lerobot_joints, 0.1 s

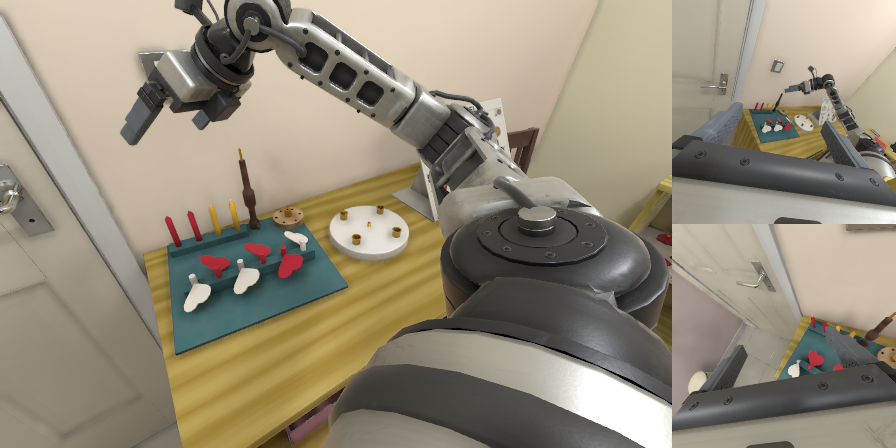R joints 72 71 -42 111 -100 73 30, 514 -304 346, 72 26 -64, 20 -97 -15, 110. L joints 62 33 12 126 -81 95 24, 345 166 500, 45 -88 -17, -86 -48 20, 110. Torso joints 419. Base. Head -58 37. Camera 87 -74 486, 43 -68 -60, -84 -54 0
{"right_j1.pos": 71.9, "right_j2.pos": 70.8, "right_j3.pos": -42.3, "right_j4.pos": 111.1, "right_j5.pos": -100.2, "right_j6.pos": 72.8, "right_j7.pos": 29.6, "right_grip.pos": 100, "left_j1.pos": 61.6, "left_j2.pos": 33.0, "left_j3.pos": 12.5, "left_j4.pos": 126.3, "left_j5.pos": -81.2, "left_j6.pos": 94.5, "left_j7.pos": 23.8, "left_grip.pos": 100, "t1.pos": 418.6, "forward.pos": 0.0, "left.pos": 0.0, "turn_left.pos": 0.0, "pan.pos": -57.6, "tilt.pos": 36.6}

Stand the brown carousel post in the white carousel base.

{"right_j1.pos": 76.0, "right_j2.pos": 72.8, "right_j3.pos": -52.4, "right_j4.pos": 109.1, "right_j5.pos": -104.8, "right_j6.pos": 70.7, "right_j7.pos": 34.0, "right_grip.pos": 100, "left_j1.pos": 61.2, "left_j2.pos": 32.9, "left_j3.pos": 12.7, "left_j4.pos": 126.5, "left_j5.pos": -81.2, "left_j6.pos": 94.5, "left_j7.pos": 23.7, "left_grip.pos": 100, "t1.pos": 419.5, "forward.pos": -0.2, "left.pos": 0.0, "turn_left.pos": 0.0, "pan.pos": -57.6, "tilt.pos": 36.6}
